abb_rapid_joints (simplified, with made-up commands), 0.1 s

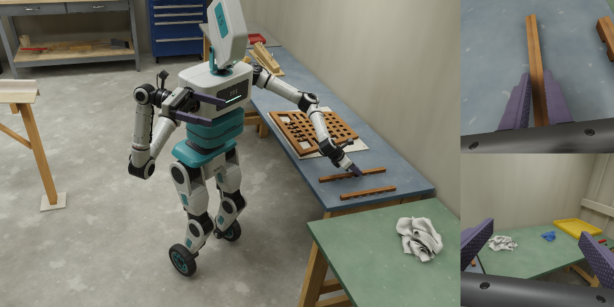R joints 34 56 46 128 -87 89 11, 391 -354 492, 90 43 -7, 43 -90 -1, 128. L joints 71 24 -84 66 -153 93 105, 655 336 21, 38 65 -66, 86 -50 0, 19. Torso joints 383. Base. Camera 1180 -1145 1130, -54 60 -58, 72 69 4
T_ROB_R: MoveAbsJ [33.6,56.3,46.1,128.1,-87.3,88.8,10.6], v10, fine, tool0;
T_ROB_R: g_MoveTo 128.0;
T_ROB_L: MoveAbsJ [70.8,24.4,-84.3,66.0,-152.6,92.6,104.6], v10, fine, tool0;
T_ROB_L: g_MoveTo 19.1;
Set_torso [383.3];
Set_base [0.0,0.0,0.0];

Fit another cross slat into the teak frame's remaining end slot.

T_ROB_R: MoveAbsJ [33.5,56.3,46.2,128.1,-87.3,88.8,10.6], v10, fine, tool0;
T_ROB_L: MoveAbsJ [71.6,24.7,-85.0,66.5,-151.8,92.8,104.8], v40, fine, tool0;
T_ROB_L: g_MoveTo 0.0;
